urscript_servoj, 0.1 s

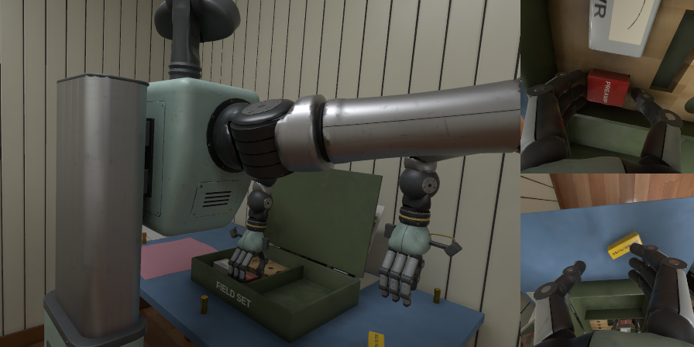R joints 118 70 -122 126 -80 5 -36, 407 -352 962, 1 1 -100, -100 2 -1, 65, tips 0 -42 145, 23 41 147, 0 41 147, -23 41 147. L joints 94 22 -117 120 -65 -3 9, 353 80 845, -12 -1 -99, 99 6 -12, 69, tips 0 46 145, 23 -41 147, 0 -41 147, -23 -41 146. Torso joints 750. Base. Camera -320 -614 1266, 70 70 -11, 71 -70 7
servoj([2.0605, 1.2237, -2.1229, 2.1966, -1.3899, 0.0795, -0.6201]) # right
rq_move(123) # right
set_thumb([0.000, -0.042, 0.145]) # right
set_index([0.023, 0.041, 0.147]) # right
set_middle([0.000, 0.041, 0.147]) # right
set_ring([-0.023, 0.041, 0.147]) # right
servoj([1.6335, 0.3840, -2.0405, 2.0957, -1.1302, -0.0506, 0.1521]) # left
rq_move(115) # left
set_thumb([0.000, 0.046, 0.145]) # left
set_index([0.023, -0.041, 0.147]) # left
set_middle([0.000, -0.041, 0.147]) # left
set_ring([-0.023, -0.041, 0.146]) # left
set_torso([0.750])
set_base([0.000, 0.000, 0.0000])

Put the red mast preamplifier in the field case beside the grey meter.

servoj([2.0444, 1.2323, -2.1177, 2.2128, -1.3855, 0.0635, -0.4975]) # right
rq_move(142) # right
set_thumb([0.000, -0.038, 0.145]) # right
set_index([0.023, 0.036, 0.147]) # right
set_middle([0.000, 0.036, 0.147]) # right
set_ring([-0.023, 0.036, 0.147]) # right
servoj([1.6637, 0.3933, -2.0156, 2.1209, -1.1513, -0.0158, 0.1727]) # left
rq_move(109) # left
set_thumb([0.000, 0.049, 0.145]) # left
set_index([0.023, -0.042, 0.147]) # left
set_middle([0.000, -0.042, 0.147]) # left
set_ring([-0.023, -0.042, 0.146]) # left
set_base([0.000, 0.000, 0.0001])
